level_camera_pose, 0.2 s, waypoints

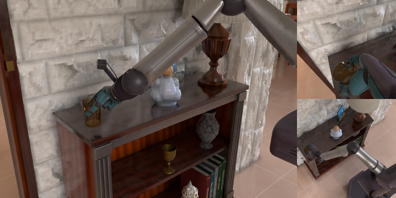R -195 407 935, -71 70 0, 0 0 100, 51, tips 15 14 124, 23 79 125, 6 81 125, -10 43 56, -22 42 51. Camera 800, 0 37 93, 100 0 0
R451602484429570500500500600051t500500500i500500500m500500500r500500500l500500500

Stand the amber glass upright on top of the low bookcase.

R451604484429570500500500600036t501517497i499492499m500490498
